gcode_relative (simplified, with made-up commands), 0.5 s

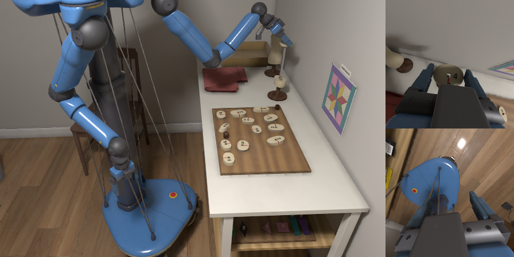R 92 -216 692, 0 0 -100, -27 -96 0, 94. L 504 669 1127, 58 40 -70, 57 -82 0, 76. Base. Camera 835 -899 1683, -40 71 -58, 88 48 -3

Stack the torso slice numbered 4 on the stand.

T2 G91 G1 X0.6 Y-0.6 Z-26.9 A-0.5 B0.0 C0.0 S74.0
